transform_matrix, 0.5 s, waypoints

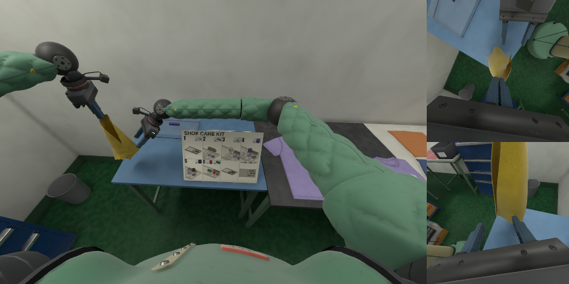R 605 370 258, -34 69 -64, 90 45 0, 60. L 613 470 407, 1 0 -100, -96 -28 0, 2. Base. Head 0 48. Camera 143 8 774, 66 0 -75, 0 -100 0
right matrix: -0.288 0.895 -0.340 0.605 0.573 0.446 0.688 0.370 0.767 0.004 -0.641 0.258; gripper: 0.060
left matrix: 0.280 -0.960 0.005 0.613 -0.960 -0.280 -0.002 0.470 0.004 -0.005 -1.000 0.407; gripper: 0.002
base: 0.000 0.000 0.000
head: -0.002 0.839

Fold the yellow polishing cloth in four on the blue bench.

right matrix: -0.288 0.895 -0.340 0.591 0.573 0.446 0.688 0.385 0.767 0.003 -0.641 0.241; gripper: 0.035
left matrix: 0.279 -0.960 0.006 0.613 -0.960 -0.279 -0.002 0.470 0.004 -0.005 -1.000 0.407; gripper: 0.000
